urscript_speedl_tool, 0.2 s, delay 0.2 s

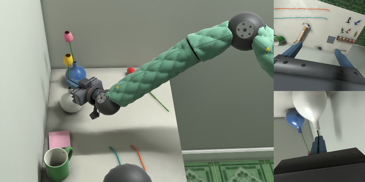R -197 1117 1057, -70 26 67, -69 -1 -72, 2. L 10 848 356, 0 100 0, 7 0 -100, 110. Camera 1260, 3 74 68, 100 -4 0

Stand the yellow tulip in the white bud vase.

speedl(in_tool([0.003, 0.001, 0.003, 0.00, 0.00, 0.00]), a=5) # right
rq_move(173) # right
speedl(in_tool([0.000, 0.000, 0.000, 0.00, 0.00, 0.00]), a=5) # left
rq_move(0) # left
